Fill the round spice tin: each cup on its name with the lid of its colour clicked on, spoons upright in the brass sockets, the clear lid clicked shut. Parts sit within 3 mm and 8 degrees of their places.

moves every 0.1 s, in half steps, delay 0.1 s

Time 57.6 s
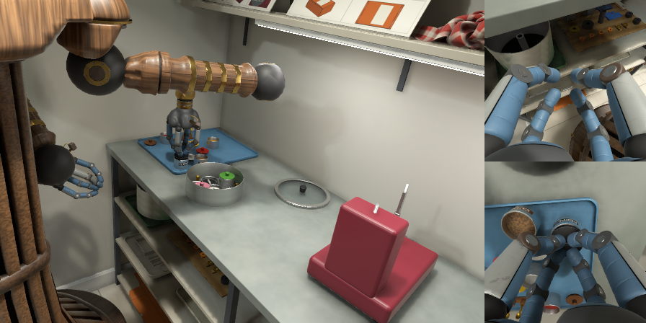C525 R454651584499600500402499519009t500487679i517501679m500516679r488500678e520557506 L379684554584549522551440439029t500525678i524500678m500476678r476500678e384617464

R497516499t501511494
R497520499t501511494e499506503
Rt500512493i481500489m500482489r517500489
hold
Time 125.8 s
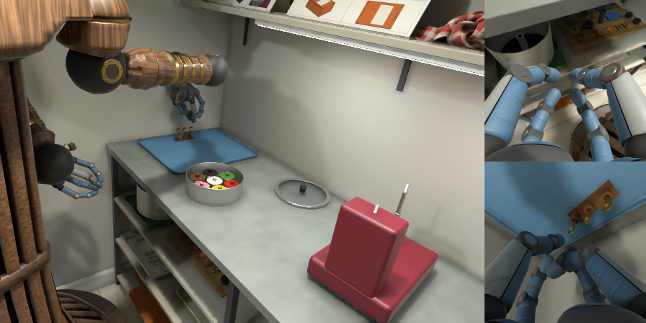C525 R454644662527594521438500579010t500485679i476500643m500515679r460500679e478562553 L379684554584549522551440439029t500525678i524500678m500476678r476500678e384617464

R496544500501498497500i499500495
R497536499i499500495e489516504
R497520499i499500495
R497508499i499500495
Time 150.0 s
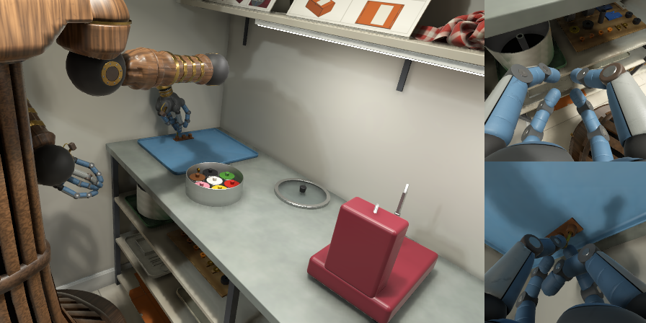C525 R439653651527594522436500577001t500488680i474500621m500509678r460500679e479561553 L379684554584549522551440439029t500525678i524500678m500476678r476500678e384618464

Rt500509495m501487492
Rt500510493
hold
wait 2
R499480498
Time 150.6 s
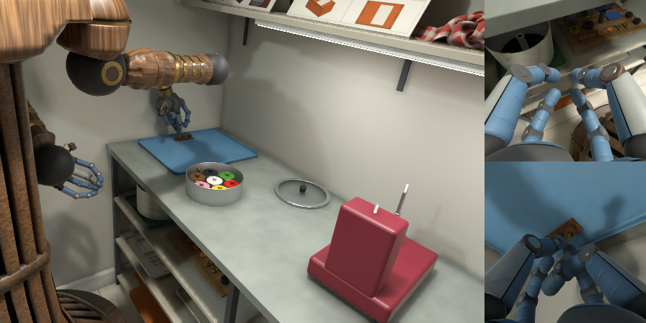C525 R439653651527594522436500577000t500489679i474500621m500508678r460500679e479561553 L379684554584549522551440439029t500525678i524500678m500476678r476500678e384618464

R499458498
R500442496
R503438490500502500500e509464496
R512442476500504500500
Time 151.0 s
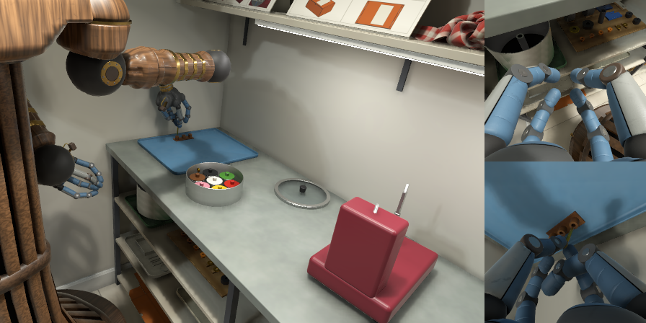C525 R440645651527594522436500577000t500489679i474500621m500508678r460500679e481557553 L379684554584549522551440439029t500525678i524500678m500476678r476500678e384618464

R527452459500504500500
R541466441498506501500
R550474426498508501500e562480450
R556486418500508500500e566484439
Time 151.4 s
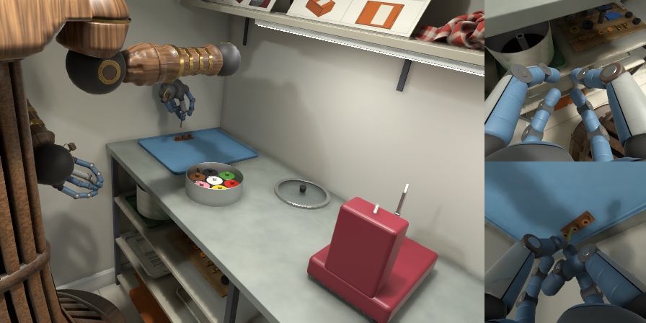C525 R445635642527594522439499579000t500489679i474500621m500508678r460500679e489550546 L378684554584549522551440439029t500525678i524500678m500476678r476500678e384617464

R556492413500508500500e563490436
R558496413498510501500e560488433
R558500413497510499500
R558500413497510499500
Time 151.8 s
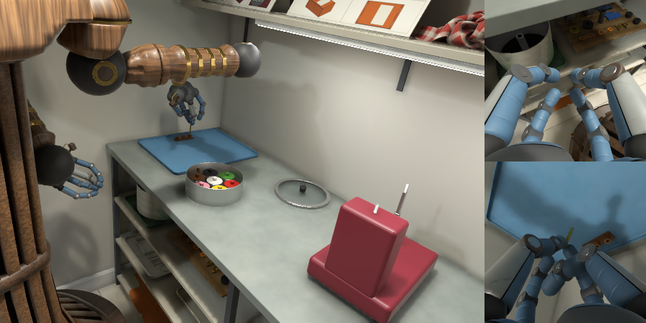C525 R459633623528594520444499583000t500489679i474500621m500508678r460500679e504547531 L379684554584549522551440439029t500525678i524500678m500476678r476500678e384618464

R558500413498512501500e549496427
R558500413498512501500e545492424
R558498413498512501500e542492421
R558498413498512501500e539494418
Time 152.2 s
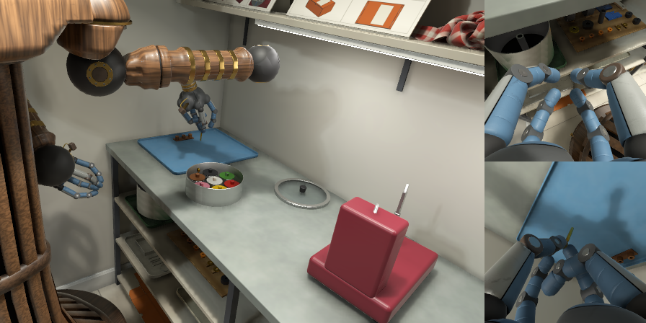C525 R472633604530594518451499587000t500489679i474500621m500508678r460500679e516545513 L379684554584549522551440439029t500525678i524500678m500476678r476500678e384618464

R558500413497510499500e535494415
R558500413497510499500e533494410
R558498413498510501500e529492405
R556498413498510501500e522490408
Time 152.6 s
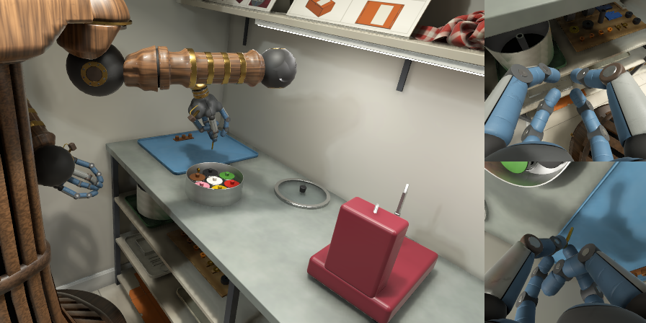C525 R486633584531594515459499591000t500489679i474500621m500508678r460500679e525543493 L379684554584549522551440439029t500525678i524500678m500476678r476500678e384618464

R556500413497510499500e517490407
R556498413499508498500e514490400
R557498415500508500500e509490393
R552502419498506501500e503492404
